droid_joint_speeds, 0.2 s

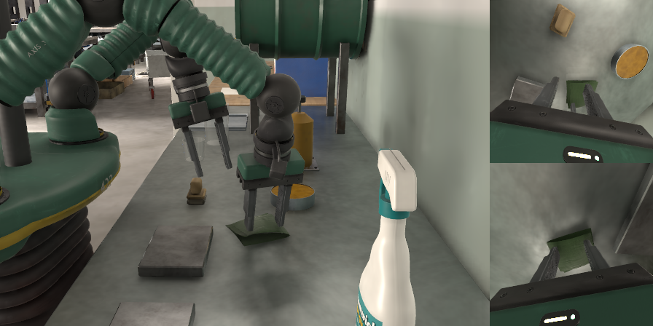R joints -29 44 -19 85 -146 -60 61, 517 8 40, -11 25 -96, -91 -42 0, 50. L joints 58 56 102 133 110 -69 -172, 403 94 116, 24 -6 -97, 92 34 21, 50. Torso joints 628. Base. Camera 605 -837 431, -14 94 -31, 99 14 -1

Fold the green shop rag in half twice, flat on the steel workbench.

[0.00, 0.06, 0.02, 0.07, 0.05, 0.12, -0.06, 0.55, 0.00, 0.00, 0.00, 0.00, 0.00, 0.00, 0.00, 0.55, 0.000, 0.000, 0.000, 0.00]
